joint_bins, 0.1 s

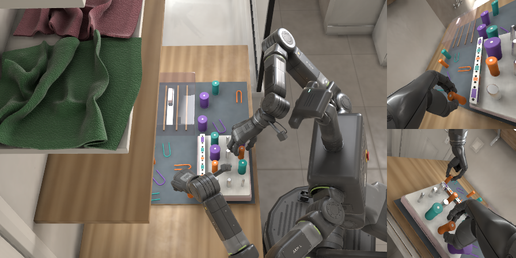R joints 145 21 -82 117 -88 77 -111, 417 54 953, 3 2 -100, 83 55 4, 28, tips 15 25 124, 24 68 125, 6 68 126, -10 40 65, -21 39 59. L joints 132 58 -83 99 102 -77 7, 565 240 941, 0 0 -100, -80 60 0, 13, tips 15 -33 124, 24 -60 125, 7 -61 126, -10 -42 56, -22 -42 52. Torso joints 85. Base. Camera 345 879 2328, 16 -53 -83, -97 -24 -3

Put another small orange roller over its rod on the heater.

130 128 130 124 132 130 125 77 128 128 128 128 128 128 128 128 128 128 128 128 128 128 128 133 127 131 129 130 122 132 1 128 128 128 128 128 128 128 128 128 128 127 128 128 128 127 128 128 128 128
